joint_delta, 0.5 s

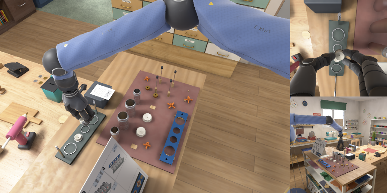R joints 91 7 -117 64 -66 13 -46, 914 14 120, -1 1 -100, -96 -27 1, 20, tips 0 -21 176, 15 22 178, -15 22 177. Torso joints 912. Base. Camera 366 212 909, 41 -49 -77, -75 -66 2

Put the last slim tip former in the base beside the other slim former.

R459480487453530483485486t500507497i500492498m500494498 B500500500
